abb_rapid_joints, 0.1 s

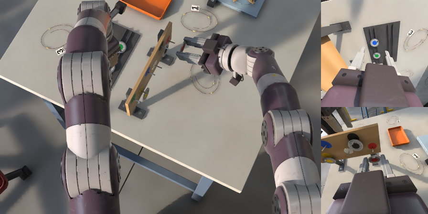R joints -13 65 33 37 -95 -51 55, 612 116 955, 22 85 -49, 97 -26 -1, 37. L joints 15 59 0 76 -1 44 131, 550 326 958, 0 1 -100, 57 82 1, 55. Torso joints 796. Base. Camera 70 77 2160, 29 6 -95, 20 -98 0
T_ROB_R: MoveAbsJ [-12.9,64.9,33.0,36.7,-94.5,-51.1,55.1], vmax, fine, tool0;
T_ROB_R: g_MoveTo 37.0;
T_ROB_L: MoveAbsJ [15.3,58.9,0.4,76.4,-0.9,43.8,130.9], vmax, fine, tool0;
T_ROB_L: g_MoveTo 55.0;
Set_torso [795.8];
Set_base [0.0,0.0,0.0];

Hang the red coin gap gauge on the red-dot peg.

T_ROB_R: MoveAbsJ [-14.2,66.6,31.6,35.5,-94.2,-50.3,56.1], vmax, fine, tool0;
T_ROB_R: g_MoveTo 26.0;
T_ROB_L: MoveAbsJ [15.5,63.3,1.2,73.5,-0.9,42.1,131.7], vmax, fine, tool0;
